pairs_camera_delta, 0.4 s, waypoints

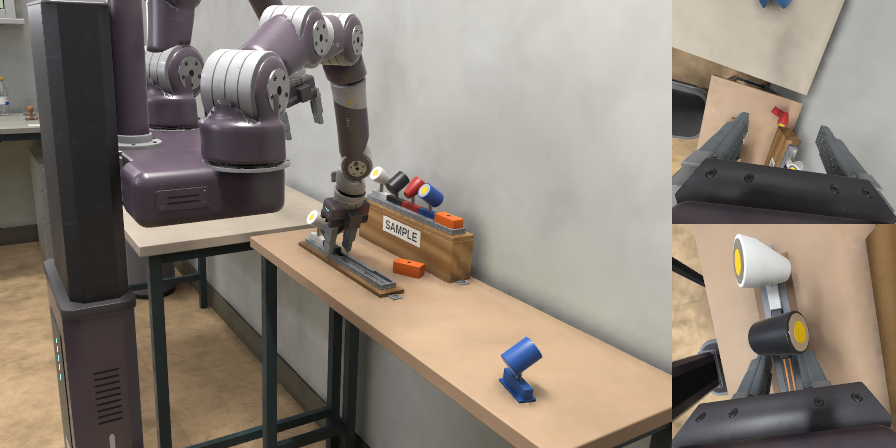R 4 49 1460, -17 82 55, 87 -13 47, 37. L -84 -246 1612, 16 83 54, 74 -46 49, 94. Base. Camera 507, 3 -96 -29

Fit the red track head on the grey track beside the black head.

R: position x=+8 y=-29 z=-21 rotation rx=-0.1 ry=+0.0 rz=+0.0 | L: position x=+8 y=+31 z=+7 rotation rx=-6.8 ry=-9.9 rz=-5.6 grip=-52 | base forward=+0 left=+0 turn_left=+0.0
